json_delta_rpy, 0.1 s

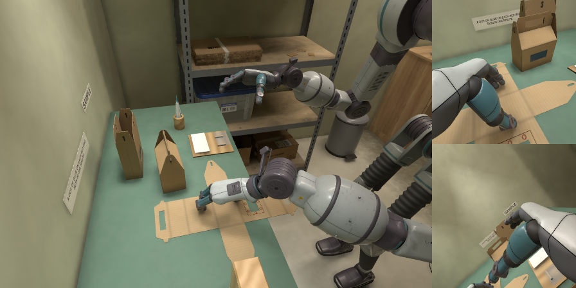R 627 -220 253, 64 75 -18, 77 -61 19, 119, tips 21 -14 152, 30 130 154, 6 130 155. L 766 62 26, 6 -40 -91, -100 1 -7, 90, tips 22 -3 154, 30 -113 155, 6 -113 154. Base. Camera 895 598 697, -16 -77 -62, -98 21 0

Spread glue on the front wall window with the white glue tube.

{"left": {"position": {"x": 2.2, "y": -2.3, "z": 0.0}, "grip": 0.74}}
